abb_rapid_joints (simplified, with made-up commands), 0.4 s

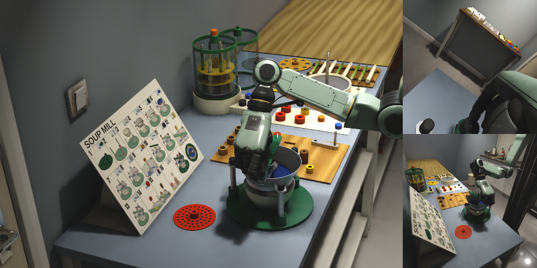R joints -13 18 93 39 -102 -71, 528 237 165, -1 3 -100, -9 100 3, 10, tips 22 35 128, 24 75 130, 8 53 87, -14 48 77. Torso joints 826. Base. Camera -66 1457 1059, 46 -74 -49, -87 -50 -6
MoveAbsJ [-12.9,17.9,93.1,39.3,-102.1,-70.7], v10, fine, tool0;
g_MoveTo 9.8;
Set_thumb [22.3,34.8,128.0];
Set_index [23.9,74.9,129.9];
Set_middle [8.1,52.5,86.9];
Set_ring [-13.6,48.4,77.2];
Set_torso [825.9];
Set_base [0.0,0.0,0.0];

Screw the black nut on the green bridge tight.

MoveAbsJ [-15.0,8.0,106.5,28.0,-86.7,-42.0], v150, fine, tool0;
g_MoveTo 0.0;
Set_thumb [23.3,45.8,124.0];
Set_index [25.9,64.9,125.9];
Set_middle [8.2,52.5,81.8];
Set_ring [-13.6,48.4,73.1];
Set_base [-0.1,0.0,0.0];
